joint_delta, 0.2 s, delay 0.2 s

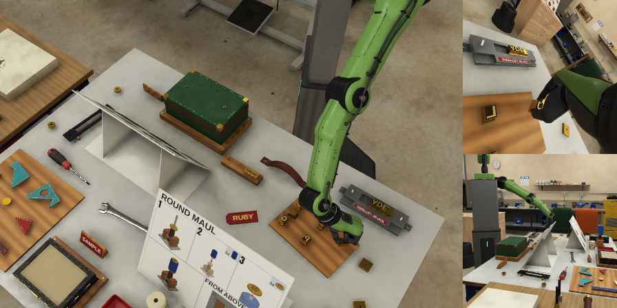R joints -48 53 28 58 39, 4 -657 879, 6 -19 -98, 99 16 2, 8, tips 16 29 124, 16 62 126, 7 44 69, -10 40 61. Torso joints 872. Base. Camera -213 -1300 2150, -10 57 -81, 99 16 -1

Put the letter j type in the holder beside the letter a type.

R389656687299759492t501512497i501488496m500500496r500501496 B500500500
